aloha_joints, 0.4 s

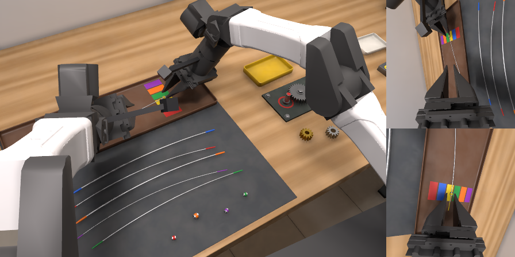R joints 17 65 43 51 75 94, 606 -43 39, 26 35 -90, 92 20 34, 15. L joints 20 12 118 5 82 106, 489 78 149, 62 -36 -70, -75 -3 -66, 13. Camera 6 203 713, 55 -30 -78, -41 -91 5
[0.342, 0.205, 2.055, 0.088, 1.437, 1.856, 0.17, 0.297, 1.140, 0.744, 0.886, 1.312, 1.646, 0.20]

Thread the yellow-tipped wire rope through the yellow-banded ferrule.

[0.342, 0.205, 2.055, 0.088, 1.437, 1.856, 0.17, 0.247, 0.909, 0.970, 0.934, 1.194, 1.532, 0.20]
